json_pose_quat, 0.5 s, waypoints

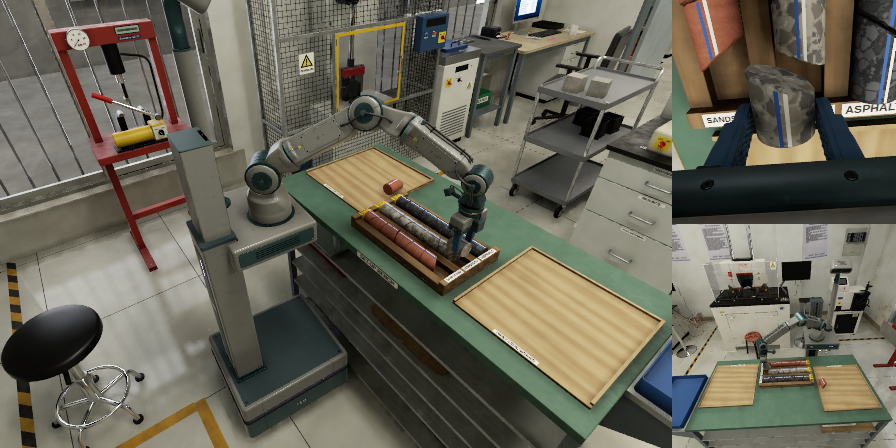R 464 -496 116, 0 0 -100, 100 7 0, 49. Base. Camera -337 -1059 886, 42 68 -60, 84 -54 -1
{"arm": {"position": [0.464, -0.496, 0.116], "rotation": [0.000, 0.683, 0.731, -0.002], "gripper": 0.049}, "base": [0.000, 0.000, 0.000]}

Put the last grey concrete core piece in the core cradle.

{"arm": {"position": [0.473, -0.497, 0.080], "rotation": [0.000, 0.683, 0.731, 0.004], "gripper": 0.038}}
